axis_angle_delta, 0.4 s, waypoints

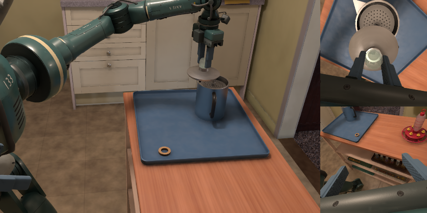R 306 -127 311, 37 76 -53, 92 -39 7, 110. L 409 613 227, 0 -2 -100, 81 -59 1, 32. Camera 709 -419 705, -34 78 -53, 91 42 4

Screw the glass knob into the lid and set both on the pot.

right position: 0.0 0.0 0.0
left position: 1.5 0.8 -1.3; rotation: -0.01 0.01 1.00 29.2; gripper: 0.0
